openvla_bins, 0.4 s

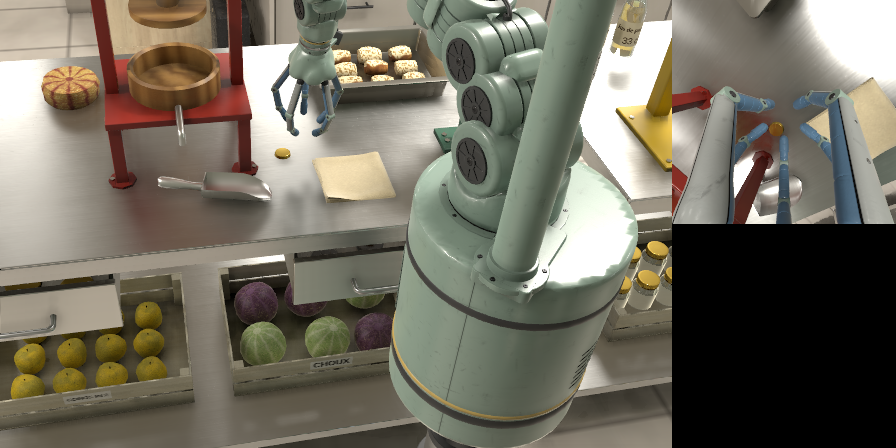R -64 -209 1621, -12 62 78, 9 78 -61, 52, tips 0 -33 192, 31 -10 192, 19 26 191, -19 26 192, -31 -10 192. Camera 1898, 5 -74 -67

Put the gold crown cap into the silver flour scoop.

102 151 128 101 136 119 74 128 128 128 128 128 128 128 128 128 128 128 128 128 128 128
